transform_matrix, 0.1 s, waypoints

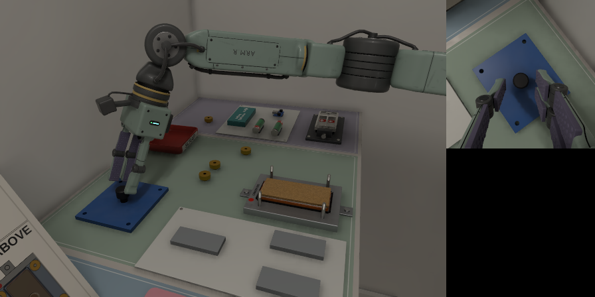R 985 45 874, 30 30 -91, 70 -72 0, 42. Camera 709 532 1204, 17 -87 -46, -98 -18 -3
matrix: 0.651 0.697 0.301 0.985 0.631 -0.717 0.296 0.045 0.422 -0.002 -0.907 0.874; gripper: 0.042

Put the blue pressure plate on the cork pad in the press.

matrix: 0.659 0.690 0.300 0.991 0.626 -0.724 0.288 0.050 0.416 -0.002 -0.909 0.858
